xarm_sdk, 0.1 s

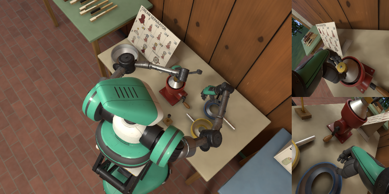R 575 -232 72, -2 -17 -98, 2 98 -17, 21, tips 15 29 124, 21 65 126, 4 65 125, -13 66 122, -28 68 109. L 521 -7 219, -1 -1 -100, -71 -70 1, 36, tips 15 -22 124, 21 -73 125, 4 -73 125, -12 -72 122, -28 -74 109. Base. Camera -249 -277 1502, 38 25 -89, 56 -83 1
right.set_servo_cartesian([575.2, -232.3, 71.5, -170.1, -0.7, 178.6])
right.set_gripper_position(189)
right.move_thumb(14.8, 28.8, 124.3)
right.move_index(21.3, 65.0, 125.7)
right.move_middle(4.1, 65.3, 125.1)
right.move_ring(-12.5, 66.0, 122.0)
right.move_little(-27.8, 68.0, 109.5)
left.set_servo_cartesian([521.0, -7.3, 218.7, 179.2, -0.3, -45.3])
left.set_gripper_position(321)
left.move_thumb(15.1, -21.7, 124.1)
left.move_index(21.1, -73.0, 125.4)
left.move_middle(4.4, -72.8, 125.1)
left.move_ring(-12.5, -72.1, 121.6)
left.move_little(-27.8, -74.2, 109.1)
base.move(0.0, 0.0, 0.0)

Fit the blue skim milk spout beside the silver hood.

right.set_servo_cartesian([574.9, -231.9, 71.9, -170.1, -0.7, 178.6])
right.set_gripper_position(191)
right.move_thumb(14.6, 28.7, 124.4)
right.move_index(21.3, 65.2, 125.8)
right.move_middle(4.1, 65.4, 125.2)
right.move_ring(-12.6, 65.9, 122.0)
right.move_little(-27.7, 67.9, 109.4)
left.set_servo_cartesian([519.7, -6.4, 219.0, 179.1, 0.1, -41.7])
left.set_gripper_position(288)
left.move_thumb(15.6, -26.7, 123.1)
left.move_index(21.1, -70.5, 124.9)
left.move_middle(3.9, -72.3, 124.7)
left.move_ring(-12.5, -68.8, 121.6)
left.move_little(-27.8, -70.9, 109.1)
base.move(-0.1, 0.0, 0.0)
